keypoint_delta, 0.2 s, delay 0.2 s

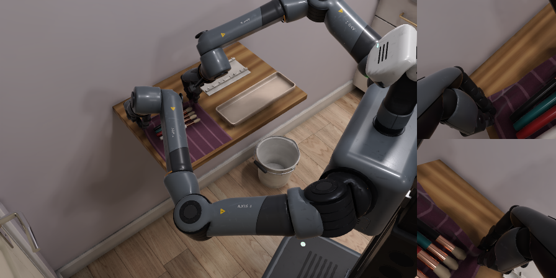R -64 999 986, 2 100 -3, -63 4 77, 0, tips 16 38 124, 24 50 125, 6 47 124, -14 43 56. L -217 999 875, 1 100 -3, 53 -3 -84, 0, tips 15 -39 123, 24 -49 124, 6 -50 124, -13 -41 61. Base. Camera 1887, -1 78 63, 100 1 0

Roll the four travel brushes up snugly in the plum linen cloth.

R500500500503500497497500504t504529488i499484493m500488493r500500500 L500500500502500496498500504t501495499i500497500m500501499r500500501 B500500500
